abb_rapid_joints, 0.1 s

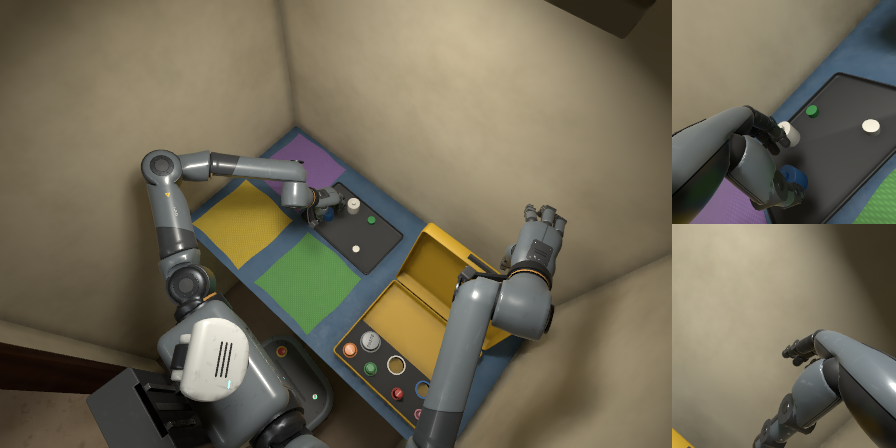R joints -30 145 61 79 121 -44 17, 648 -205 565, 44 16 -88, 83 29 47, 96, tips 17 -13 122, 29 106 123, 6 107 125, -18 107 121. L joints 96 92 -105 112 -104 40 -136, 542 256 99, 0 0 -100, -100 8 0, 50, tips 17 -14 124, 27 -80 125, 6 -80 125, -13 -40 66. Torso joints 581. Camera 189 -209 1261, 27 33 -91, 77 -63 0
T_ROB_R: MoveAbsJ [-30.3,145.1,60.8,79.4,121.5,-44.3,16.8], vmax, fine, tool0;
T_ROB_R: g_MoveTo 96.0;
T_ROB_R: Set_thumb [16.8,-12.7,122.0];
T_ROB_R: Set_index [29.1,106.0,123.5];
T_ROB_R: Set_middle [5.6,106.9,124.6];
T_ROB_R: Set_ring [-18.0,106.8,121.1];
T_ROB_L: MoveAbsJ [95.8,92.5,-105.5,112.2,-104.1,40.1,-135.7], vmax, fine, tool0;
T_ROB_L: g_MoveTo 49.8;
T_ROB_L: Set_thumb [16.7,-13.8,123.9];
T_ROB_L: Set_index [26.6,-80.0,124.5];
T_ROB_L: Set_middle [5.6,-80.2,124.7];
T_ROB_L: Set_ring [-13.1,-40.1,66.4];
Set_torso [580.7];

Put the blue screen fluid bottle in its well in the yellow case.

T_ROB_R: MoveAbsJ [-30.3,145.1,60.8,79.3,121.5,-44.4,16.7], vmax, fine, tool0;
T_ROB_R: Set_thumb [16.8,-12.6,122.0];
T_ROB_R: Set_index [29.1,105.9,123.5];
T_ROB_L: MoveAbsJ [98.2,92.4,-109.2,109.4,-102.6,39.0,-136.9], vmax, fine, tool0;
T_ROB_L: g_MoveTo 49.5;
T_ROB_L: Set_thumb [16.8,-13.7,123.9];
T_ROB_L: Set_index [26.7,-79.6,124.5];
T_ROB_L: Set_middle [5.6,-79.8,124.7];
T_ROB_L: Set_ring [-13.2,-40.0,66.2];
